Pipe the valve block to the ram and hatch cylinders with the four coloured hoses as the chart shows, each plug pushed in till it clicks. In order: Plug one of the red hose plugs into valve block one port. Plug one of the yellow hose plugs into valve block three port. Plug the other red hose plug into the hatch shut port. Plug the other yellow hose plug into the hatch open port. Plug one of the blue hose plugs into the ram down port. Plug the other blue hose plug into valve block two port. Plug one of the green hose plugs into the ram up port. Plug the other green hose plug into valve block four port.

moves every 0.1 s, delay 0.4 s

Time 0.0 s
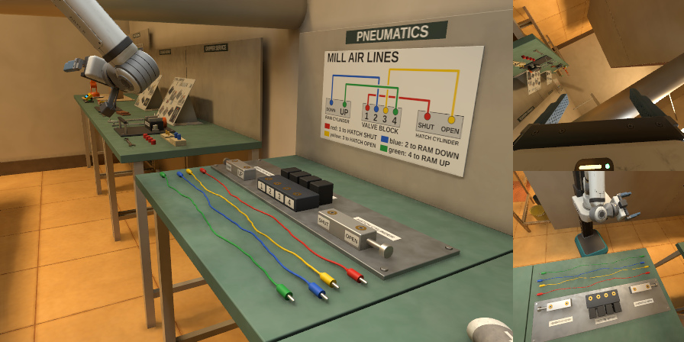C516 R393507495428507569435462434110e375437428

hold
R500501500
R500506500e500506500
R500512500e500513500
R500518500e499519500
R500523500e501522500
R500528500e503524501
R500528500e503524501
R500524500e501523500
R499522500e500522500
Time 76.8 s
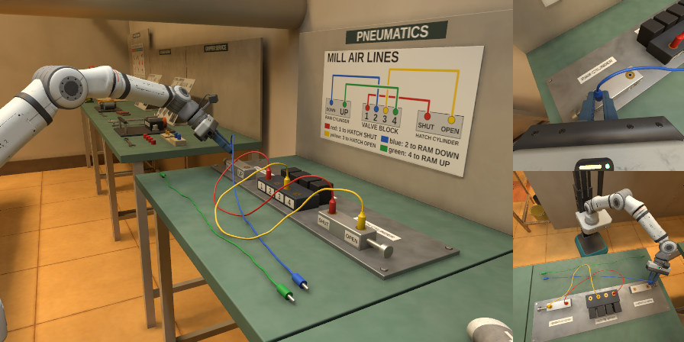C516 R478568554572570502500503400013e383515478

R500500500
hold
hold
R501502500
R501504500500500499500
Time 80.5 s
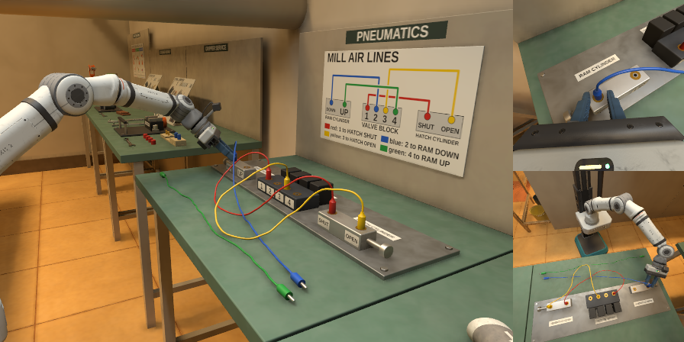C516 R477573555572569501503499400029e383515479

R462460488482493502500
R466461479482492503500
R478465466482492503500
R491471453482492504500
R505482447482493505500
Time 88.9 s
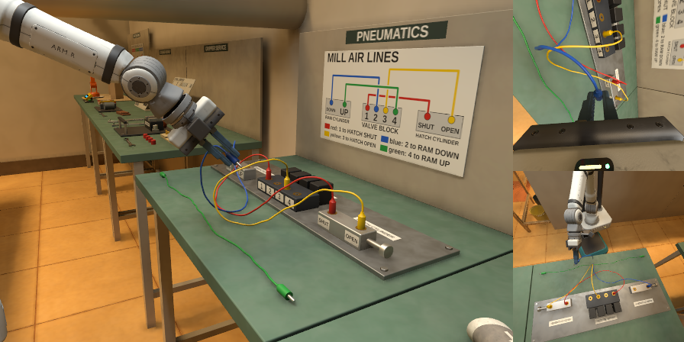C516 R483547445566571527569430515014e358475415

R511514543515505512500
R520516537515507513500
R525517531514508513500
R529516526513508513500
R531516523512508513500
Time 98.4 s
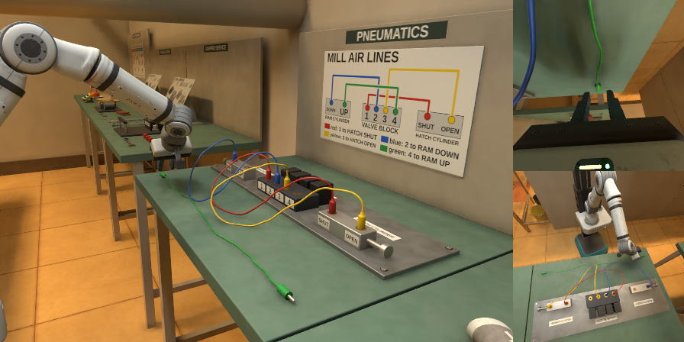C516 R425579537466572560413500450029e382492449

R494510510
R497506506
R499503502
hold
hold
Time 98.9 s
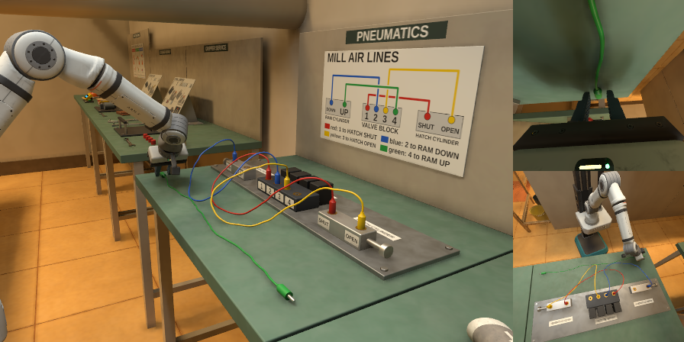C516 R421586545466572561413500451029e383495455

R500500500500500500471
hold
hold
hold
hold
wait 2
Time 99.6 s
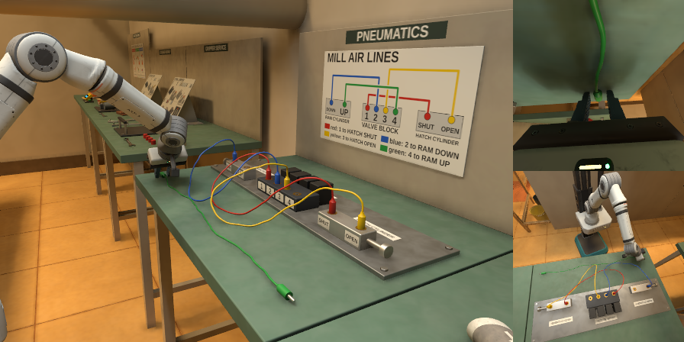C516 R420587546466572561413500451024e383496456

hold
R501493500501501499500
R501486500502503497500
R503478499504505492500
R504474499505507487500
R506471497504508484500
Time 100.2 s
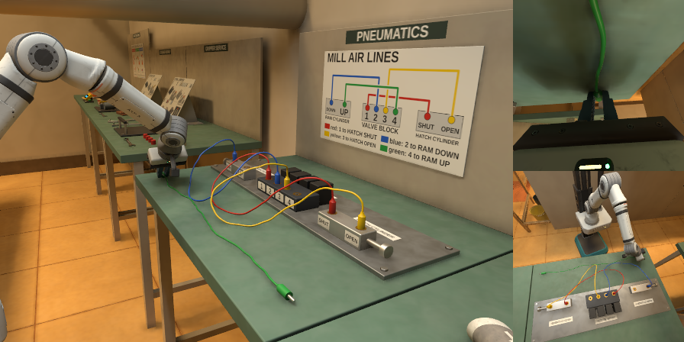C516 R421586546467572561413500452013e383496455

R506469496504508483500
R507469495502508482500
R508469495501508482500
R508468494499507481500
R509469493497506481500
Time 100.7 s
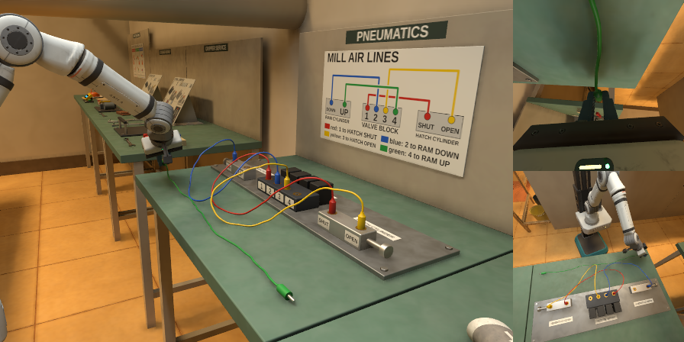C516 R423573545490572569410523463013e372486447

R512470491495505482500
R516472491494505482500
R521475489493505482500
R524479488491504483500
R529483487490503484500
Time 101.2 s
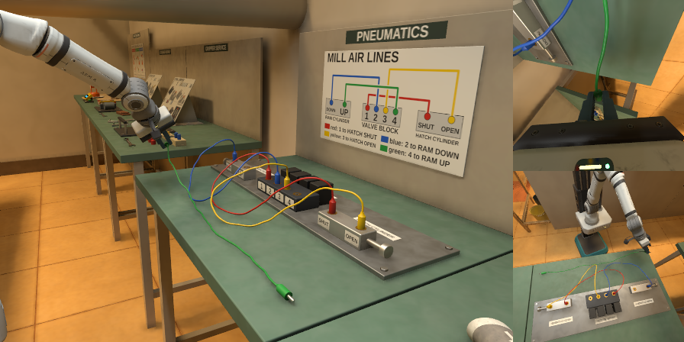C516 R428558541521572566419550471013e360479438

R532488486488502484500
R533494486487501485500
R534496486486501485500
R534499487485500487500
R533500488483500488500
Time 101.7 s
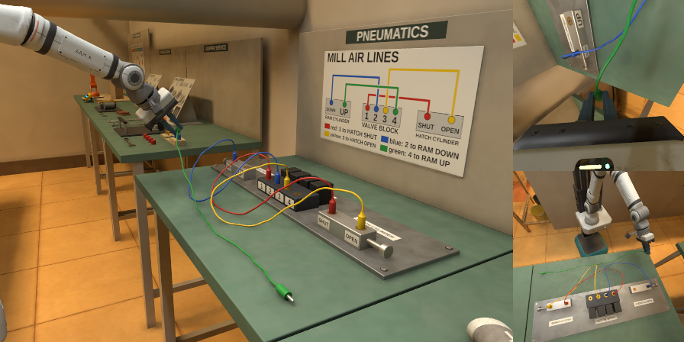C516 R441548535545571553434567466013e357478436

R534501490483499489500
R534501491483497490500
R533502494483496491500
R533502496482496492500
R532504501482495493500
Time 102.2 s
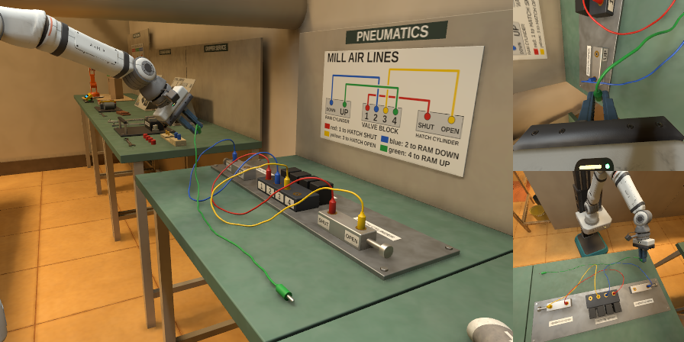C516 R458547529561571535450569447013e363481442

R531504503482494494500
R528505507482494494500
R526506509482493495500
R525509511482492496500
R523512510483491497500
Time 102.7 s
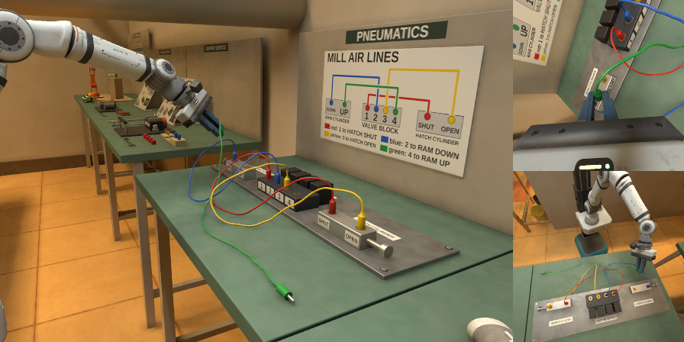C516 R474549528568571518464554424013e373488451

R519517509483490497500
R515520507483490498500
R511523505484489498500
R507524503485489499500
R503522501486489499500
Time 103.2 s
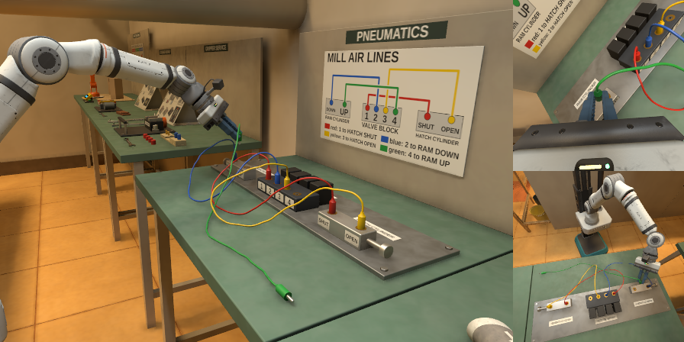C516 R486554533571570507479530407013e382500462

R501519500488491499500
R499515500492493499500
R499510500495496500500
hold
R500502500
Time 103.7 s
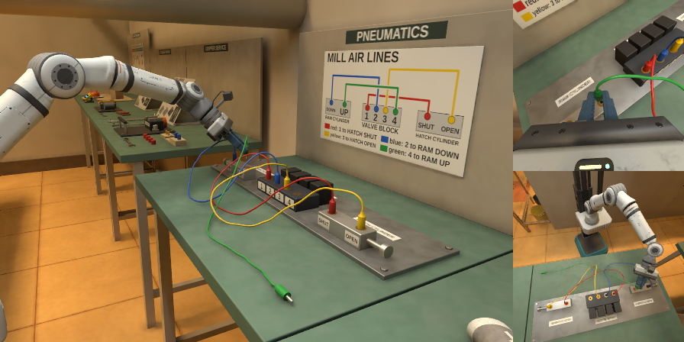C516 R490566535572570502498504400013e386506466

hold
hold
R500499499500499500500
hold
hold
hold
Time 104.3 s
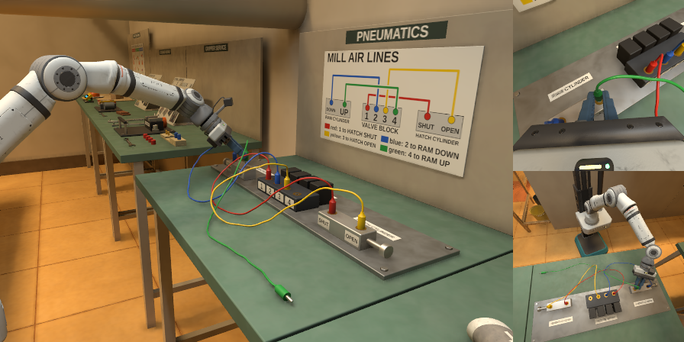C516 R490569535572570501501500400013e387507467

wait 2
R501502500499500497500
R501504501499500495500
R501505501
R500503500
R500504499
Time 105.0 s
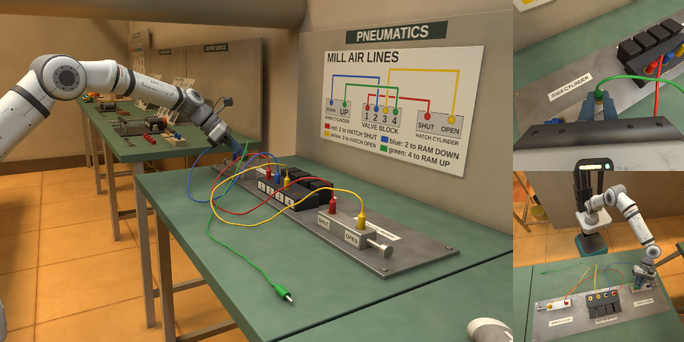C516 R490568534573569501502499400013e387506467

R500505500
R500506500
R500507500
R500511500
R500515500500500502500
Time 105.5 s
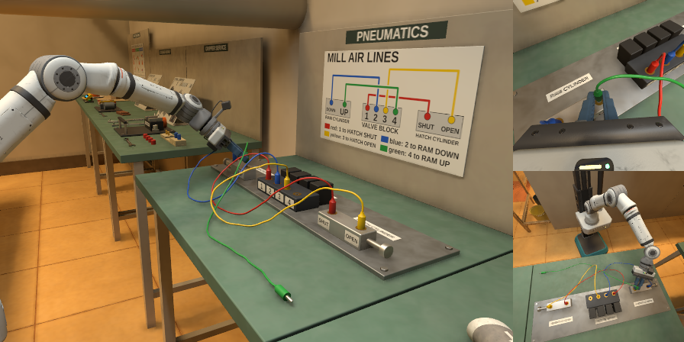C516 R490571535575566501502499400013e386507468

R500517500499500503500
R500517500499500504500
R499517500
hold
R499508500500501502500
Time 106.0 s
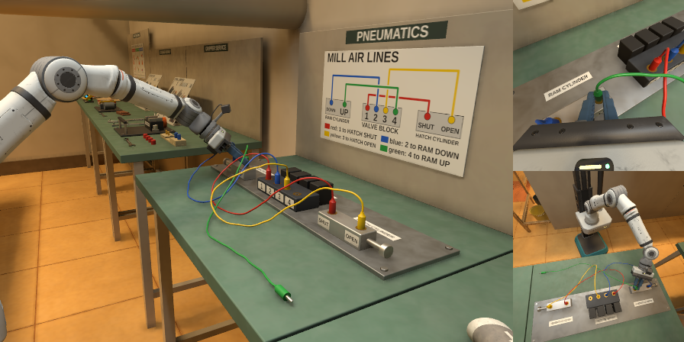C516 R490573535575566502502500400013e387508468

R499504500500501501500
R500502500
R500500500
hold
R500500500500500500500
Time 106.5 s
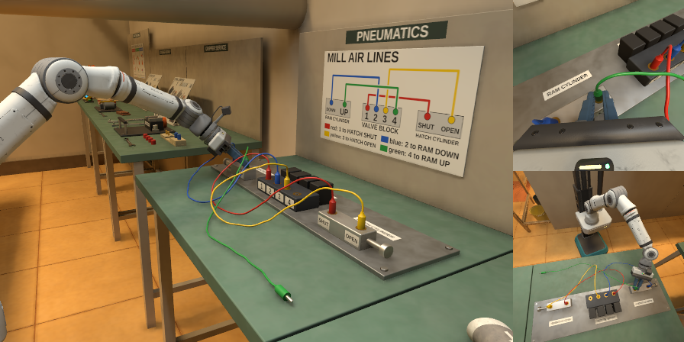C516 R490574535575566501502499400013e387508468

hold
hold
R500500500500500500516
hold
hold
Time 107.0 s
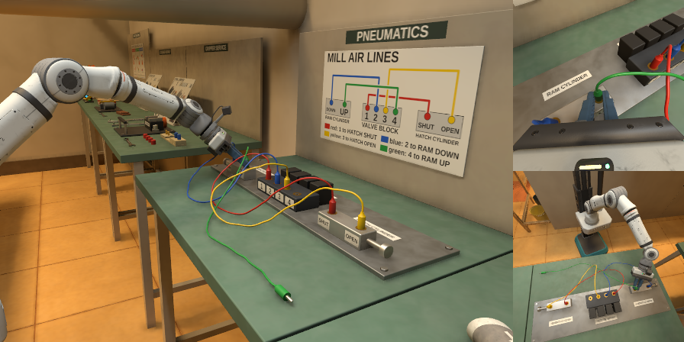C516 R490574535575567501502499400013e387508468

hold
hold
hold
R494495499499499500500
R487488499498499500500
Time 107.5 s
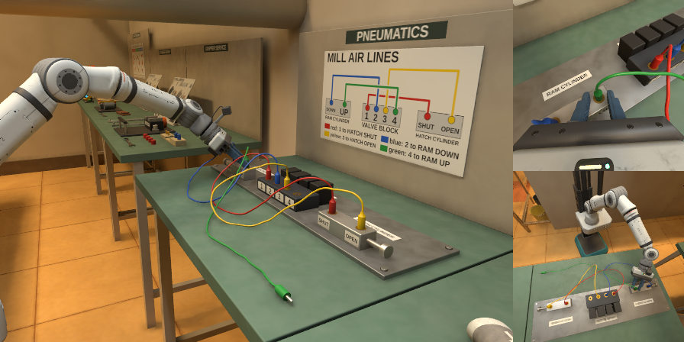C516 R490574535575567501502499400029e387508468

R476478499493497500500
R468472499488495501500
R462467498484493502500
R460465496483493503500
R461464492482492503500
R464464486482492503500
R472467473482492504500
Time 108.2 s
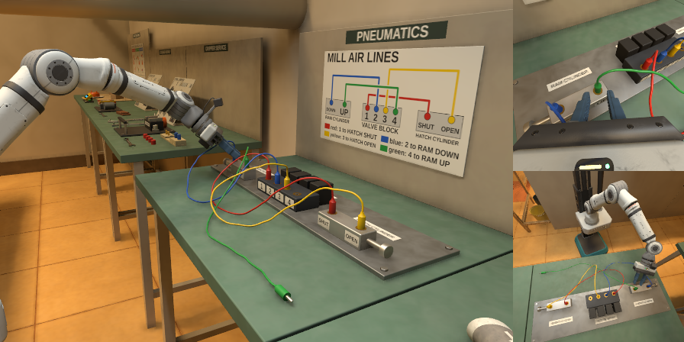C516 R480565534574567497507487401029e379501466

R480471463482492505500
R493479453482492505500
R503487449482492505500
R511495447482492506500
R515498447482492506500
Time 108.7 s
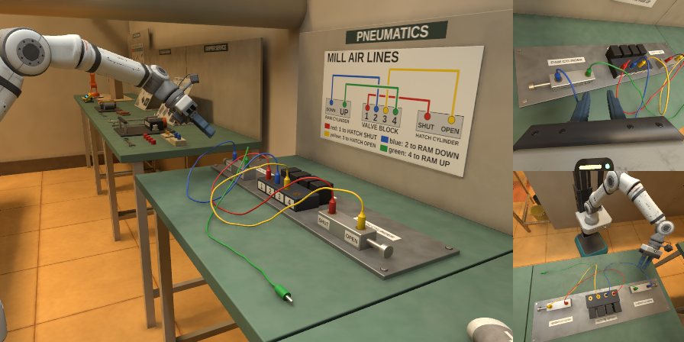C516 R463548527572568487522459412029e368490458

R517499447483492506500
R518500448484492507500
R518500448484492508500
R518500448484492508500
R518500448484492508500
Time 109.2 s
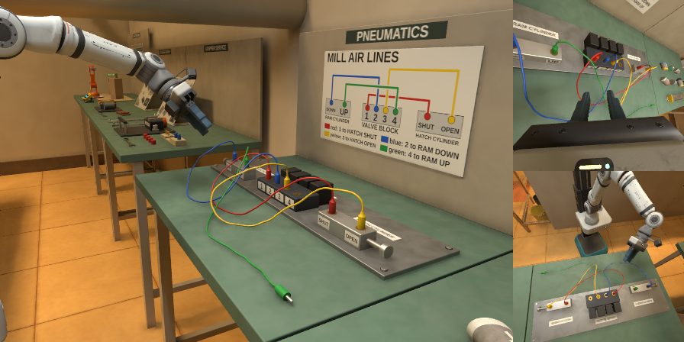C516 R466543501568569476539438433029e367483445

R518500448484491508500
R518500448484491509500
R518500448485491509500
R518500449485492510500
R517500449485492510500
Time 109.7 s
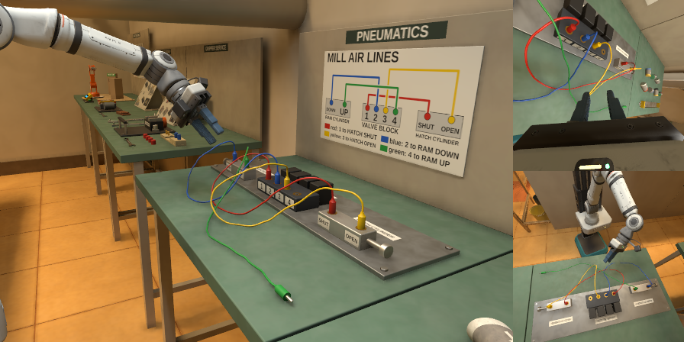C516 R475543475563570466557429459029e369481436

R517500449486491510500
R517500448486491511500
R517499447486491511500
R518501448486491512500
R518503449487491512500
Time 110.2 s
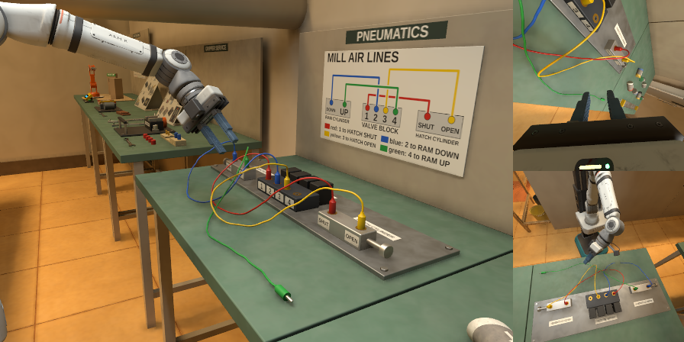C516 R484543449557570457573433487029e372481430

R517506449488491512500
R516513451488491512500
R515519453488491513500
R514528457488491513500
R512535461489491513500
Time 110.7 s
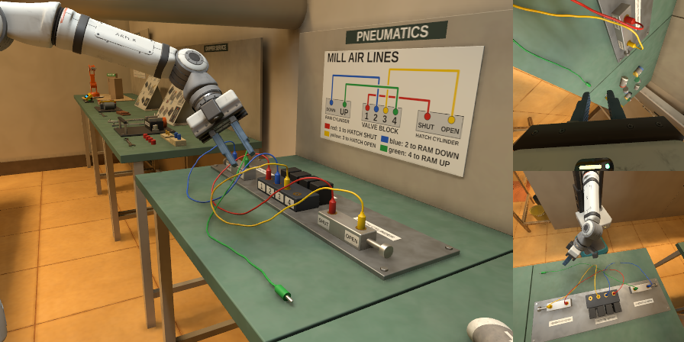C516 R493544422549571450586450514029e379483424

R509541468489491514500
R507544473490492514500
R504544480491492513500
R502539485493493511500
R501528490495495508500
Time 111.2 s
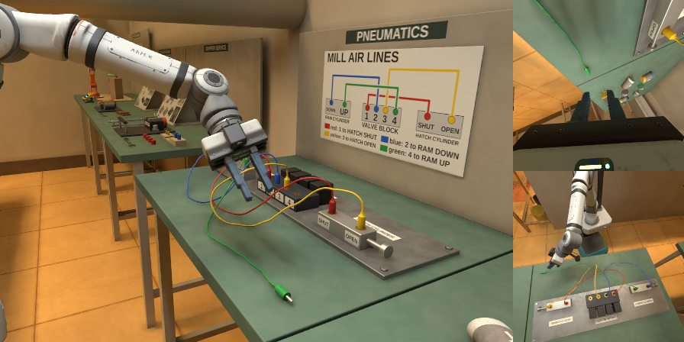C516 R501557400542571443590476536029e390488419

R501518494497497505500
R501508497
hold
hold
hold
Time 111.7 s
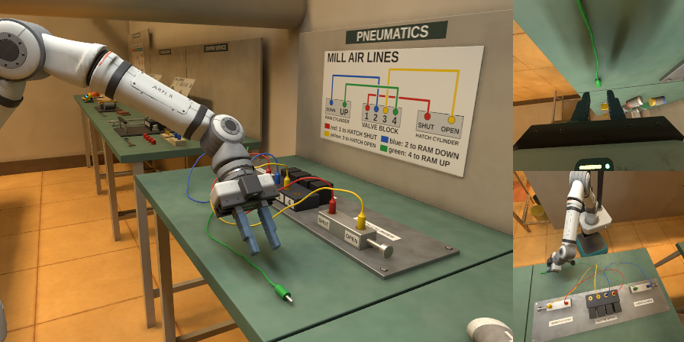C516 R502576392535571438588499548029e399495418

hold
R503503495
R506507490
R510512483500501500500
R511515480
R510516480
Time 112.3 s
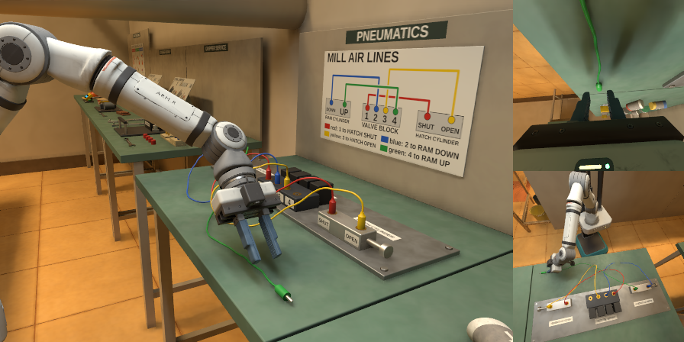C516 R503578391534571438587500549029e400495418

R508514484
R505510490
R503507494
hold
R501501500
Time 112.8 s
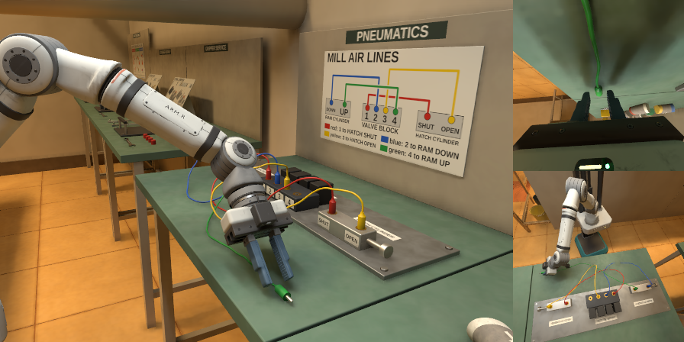C516 R508585382534571438588500548029e406500415

hold
R500500500500500500471
hold
hold
hold
hold
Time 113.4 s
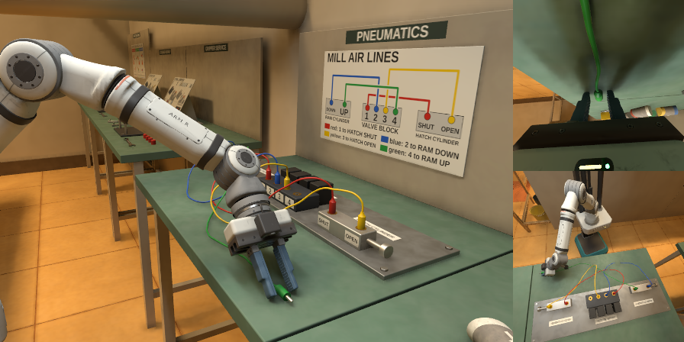C516 R509587381534571438588500548029e407501414

hold
hold
hold
R500493501501499499500
R500485502502498497500
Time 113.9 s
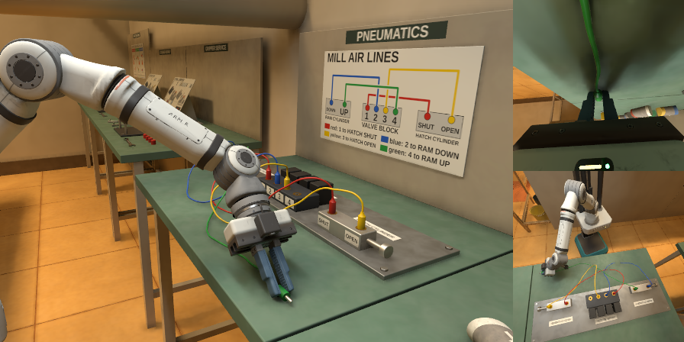C516 R509587381534571438588500548014e407501414

R500476504505495492500
R500471507508493489500
R499467510511492487500
R498466513512492488500
R497466514514492488500
R497465516515493489500
R495466517517493491500
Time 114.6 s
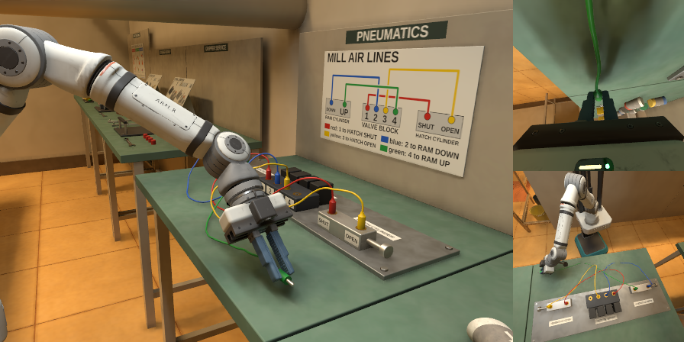C516 R509577383546571447583486554014e397493412

R494469521517493493500
R493471526518494493500
R492475530518495495500
R491480534519496497500
R490484537520496498500
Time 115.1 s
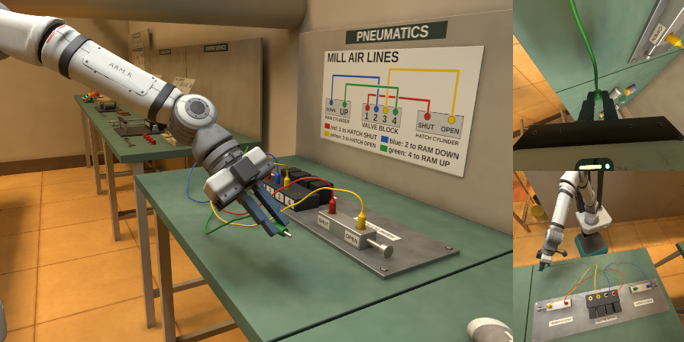C516 R507560391565571472571457556014e381483409

R489489540520497500500
R488492541520498502500
R488496542520498503500
R489498542520499504500
R489500541520500506500
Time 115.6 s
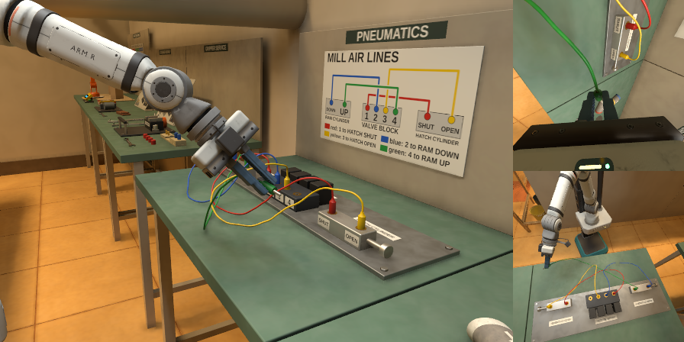C516 R502549407571570501563436543014e372479410

R490501541519501507500
R493503542518501508500
R496505542518502509500
R501507540518503511500
R504508538517504511500
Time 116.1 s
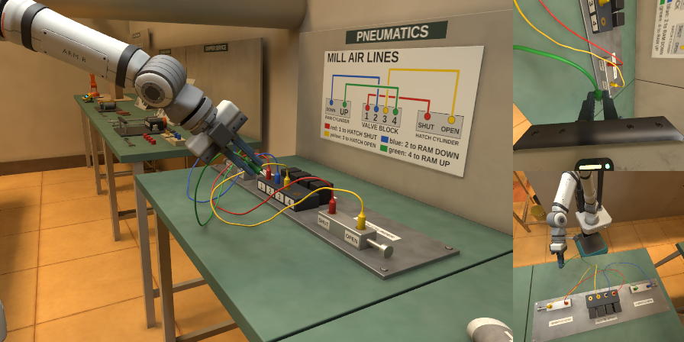C516 R497548428566571525568429520014e369478412

R509510536515505511500
R513512533515506512500
R517514529514507512500
R520515526513508512500
R522515523513508512500
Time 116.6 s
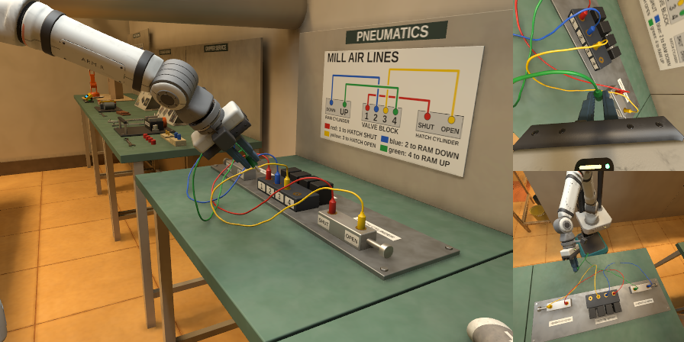C516 R496551449556571543580440496014e377481415

R523515519512509513500
R524516516512510513500
R524515515511510513500
R524515514510511512500
R524514513510512512500
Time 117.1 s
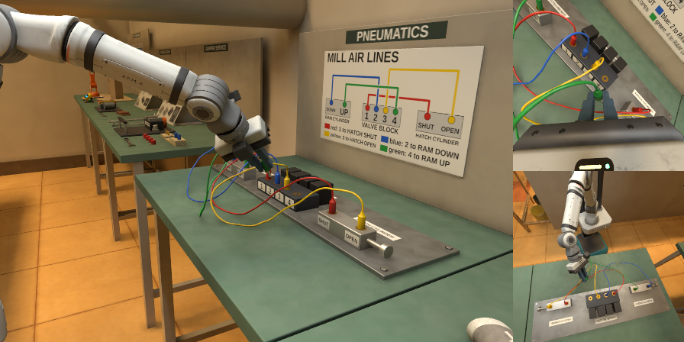C516 R506558462547571553588462473014e392490419

R521512512509511511500
R518510509507510509500
R513508507505507506500
R509505505503505504500
R505502503
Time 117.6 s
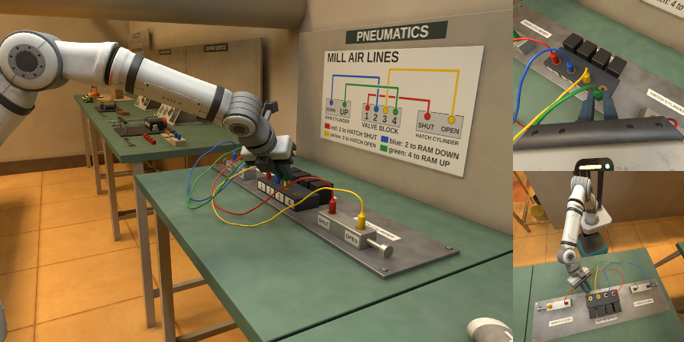C516 R518566470541571557586490451014e406501422

R501501501
hold
hold
hold
R500501501502500499500
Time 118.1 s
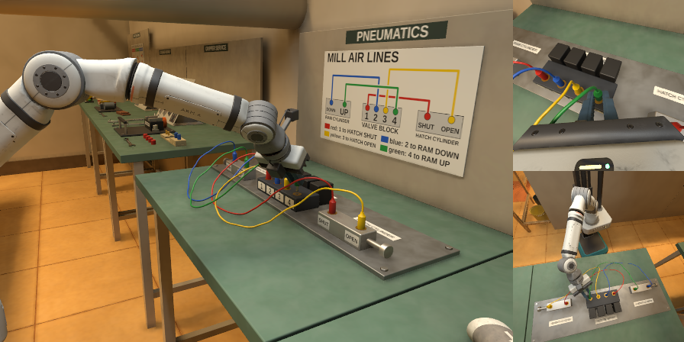C516 R523569473540571558582500443014e410506424

R500503502503500498500
R500504502
R500504501501500500500
R500504500
R500505500
R500506500
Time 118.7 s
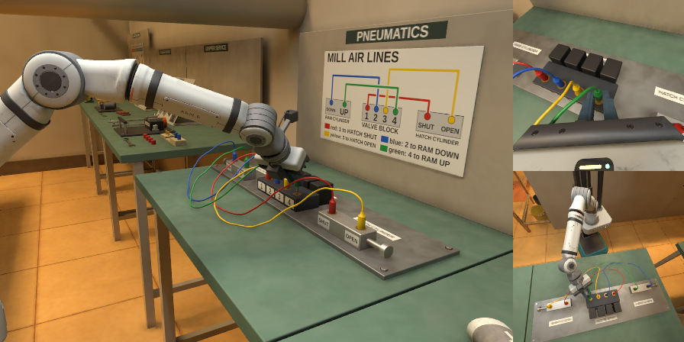C516 R523570473542569559582500443014e410506423

R500507500
R500511500499500501500
R500515500498500501500
R500517500497500502500
R500517499
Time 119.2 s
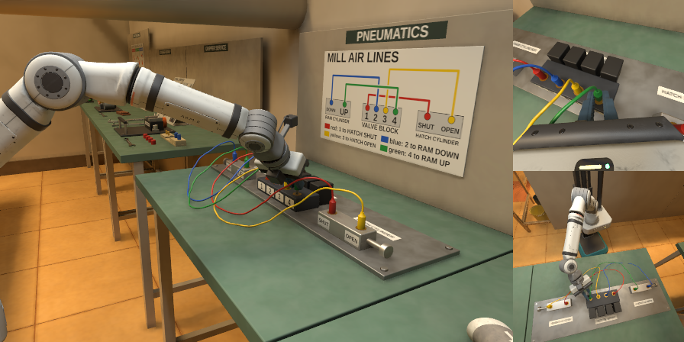C516 R523572473542568560582500443014e411506423

R500517499
hold
R500508499
R500504499499500501500
R500501499
